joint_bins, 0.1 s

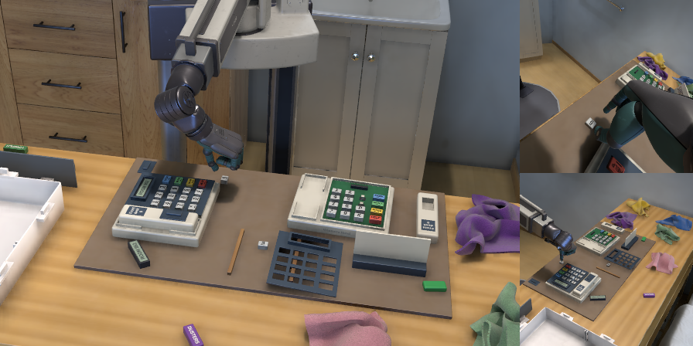R joints 20 77 45 32 -100 -105, 479 -61 65, -20 0 -98, 3 100 0, 13, tips 15 25 122, 15 70 123, 6 36 86, -8 31 78, -18 32 70. Torso joints 711. Base. Camera 1986 -190 1025, -83 12 -54, 12 99 3

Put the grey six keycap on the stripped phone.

128 127 127 128 128 127 37 128 128 128 128 128 128 128 128 128 128 128 128 128 128 128 128 128 128 128
